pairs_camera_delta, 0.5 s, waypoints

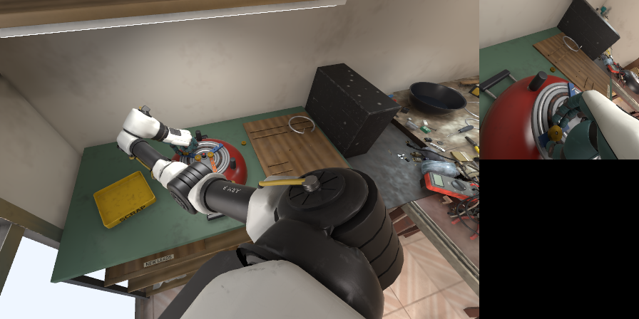R -218 -35 801, 0 63 78, 92 -31 24, 28, tips 15 25 124, 24 69 125, 6 69 125, -10 40 66, -21 39 60. Base. Head -51 51. Camera 732, 0 -63 -78

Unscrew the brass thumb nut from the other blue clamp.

position x=+0 y=+0 z=+0 rotation rx=-0.1 ry=+0.1 rz=+0.2 grip=-10 thumb thumb_x=+0 thumb_y=+5 thumb_z=+0 index index_x=+0 index_y=-7 index_z=+0 middle middle_x=+0 middle_y=-5 middle_z=+0 ring ring_x=+0 ring_y=+0 ring_z=-1 little little_x=+0 little_y=+0 little_z=+0 | base forward=+0 left=+0 turn_left=+0.0
